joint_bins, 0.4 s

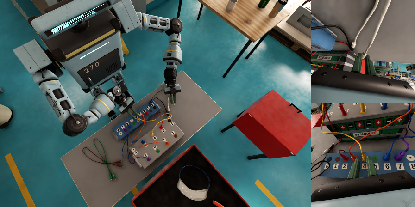R joints 82 12 -120 117 10 -87 114, 382 1 89, 75 14 -64, 19 -98 1, 20. L joints 49 64 -75 109 -150 29 40, 461 278 59, 62 -33 -71, 48 88 1, 11. Torso joints 513. Base. Camera 734 -132 1149, -29 26 -92, 63 77 2

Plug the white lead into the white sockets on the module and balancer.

143 122 139 139 147 128 116 66 182 149 118 155 219 158 62 1 128 128 128 128
